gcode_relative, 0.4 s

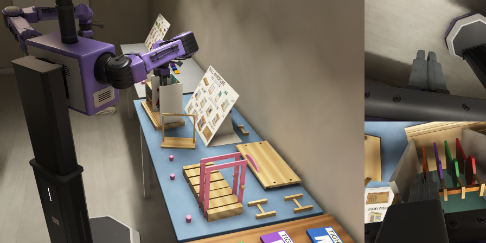R 520 -86 219, 1 -1 -100, 57 82 0, 4. L 444 371 348, 0 0 -100, -50 -87 0, 4. Base. Camera -804 -1130 962, 72 50 -49, 58 -82 1

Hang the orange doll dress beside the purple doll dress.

T1 G91 G1 X0.0 Y0.0 Z0.0 A0.0 B0.0 C0.0 S0.3
T2 G91 G1 X0.0 Y0.0 Z0.0 A0.0 B0.0 C0.0 S7.2
